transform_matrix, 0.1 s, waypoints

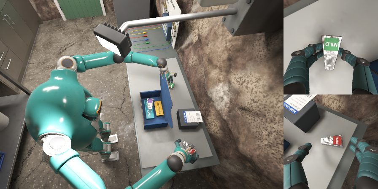R 648 -292 98, 54 33 -77, 53 -85 0, 102, tips 0 -60 146, 12 59 147, -12 59 146. L 673 199 33, 31 -17 -94, -48 -88 1, 35, tips 0 26 145, 12 -27 147, -12 -24 146. Base. Camera 392 -425 1005, 5 51 -86, 99 -15 -3
right matrix: 0.658 0.526 0.539 0.648 0.409 -0.850 0.331 -0.292 0.633 0.002 -0.774 0.098; gripper: 0.102; thumb: 0.000 -0.060 0.146; index: 0.012 0.059 0.147; middle: -0.012 0.059 0.146
left matrix: 0.824 -0.477 0.306 0.673 -0.444 -0.879 -0.172 0.199 0.351 0.006 -0.936 0.033; gripper: 0.035; thumb: 0.000 0.026 0.145; index: 0.012 -0.027 0.147; middle: -0.012 -0.024 0.146
base: 0.000 0.000 0.000

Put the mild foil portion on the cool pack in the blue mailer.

right matrix: 0.660 0.521 0.541 0.648 0.402 -0.853 0.332 -0.292 0.635 -0.001 -0.773 0.098; index: 0.012 0.058 0.147; middle: -0.012 0.059 0.147
left matrix: 0.817 -0.489 0.305 0.672 -0.457 -0.872 -0.173 0.200 0.351 0.002 -0.937 0.048; gripper: 0.019; thumb: 0.000 0.019 0.143; index: 0.012 -0.019 0.145; middle: -0.012 -0.020 0.145
base: -0.001 0.000 0.000
